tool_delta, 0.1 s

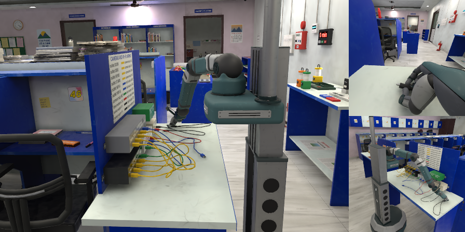R -49 542 1862, -58 78 24, 37 -1 93, 2, tips 18 34 106, 19 58 108, 6 44 68. Base. Camera 546, -1 24 97, 100 3 0

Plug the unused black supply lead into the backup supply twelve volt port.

R496497506500500501498t500502499i501498499m500500501
